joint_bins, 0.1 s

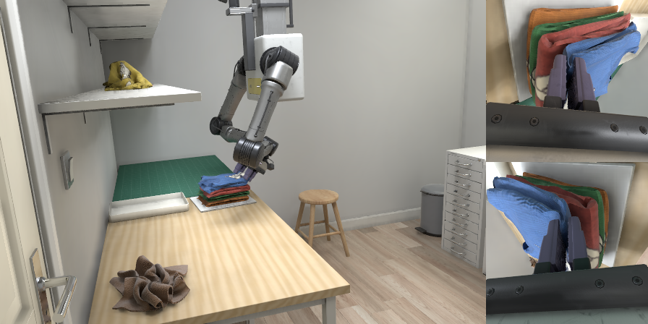R joints 26 32 -116 124 -28 -96 15, 172 -92 108, 64 7 -77, -76 -8 -64, 8. L joints 31 15 -123 118 -14 -112 33, 158 38 109, 63 6 -77, 77 8 64, 7. Torso joints 526. Base. Camera 611 1742 576, -24 -95 -22, -96 26 -6

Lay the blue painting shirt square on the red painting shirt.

128 128 128 127 126 127 128 35 128 128 128 128 128 128 128 93 128 128 128 128
